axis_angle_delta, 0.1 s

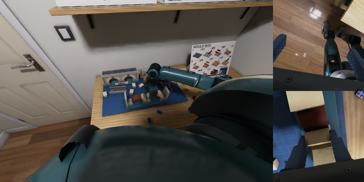R 405 -288 903, 1 1 -100, -96 27 0, 39. L 300 301 1193, 0 0 -100, 0 -100 0, 110. Base. Head -26 50. Camera 98 -34 1409, 57 -28 -77, -44 -90 0

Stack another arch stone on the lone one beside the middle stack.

right position: 0.0 0.0 0.0; gripper: 5.3
base: 0.0 0.0 0.0
head: 0.0 -0.1
